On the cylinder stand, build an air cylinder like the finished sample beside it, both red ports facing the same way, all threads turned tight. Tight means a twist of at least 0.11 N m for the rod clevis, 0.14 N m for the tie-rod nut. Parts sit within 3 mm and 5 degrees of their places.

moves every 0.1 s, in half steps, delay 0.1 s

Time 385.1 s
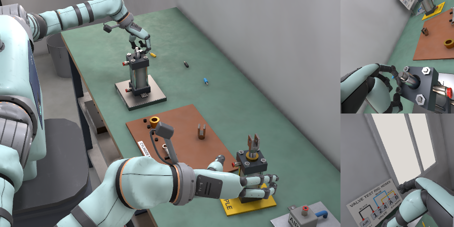C538 R524641397556539574581496441081t513490603i518589604m503590605e424652340 L462722629500600500402500518002t506472590i523452592m506463561e379678597

Lt509503500i492496500
Lt510503500i492497500
Lt506500499i494501499
Lt503496499i498506499
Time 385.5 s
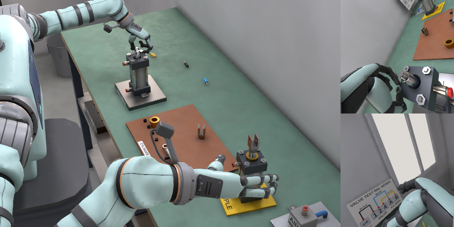C538 R524641397556539574581496441081t513490603i518589604m503590605e424652340 L463722629500600500402500518008t513476590i517447592m506463561e379678597

Lt501491498i501510498
Lt499491498i502510497
hold
Lt498492497
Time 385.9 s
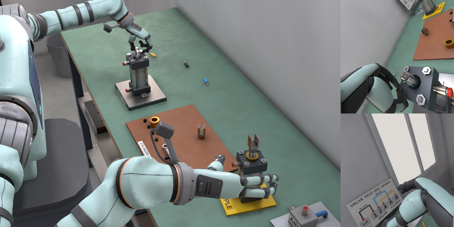C538 R524641397556539574581496441081t513490603i518589604m503590605e424652340 L463722629500600500402500518004t516474590i516451592m506463561e379678597

hold
Lt498492496i502509495
Lt498491496
Lt498491497i502509496
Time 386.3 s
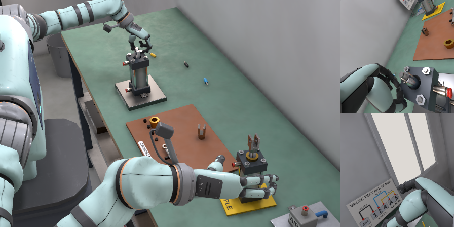C538 R524641397556539574581496441081t513490603i518589604m503590605e424652340 L463722629500600500402500518004t514473591i516451593m506463561e379678597

Lt499490497i500509496
Li499509496
Lt498499500i502501500
Lt497501500i503499500
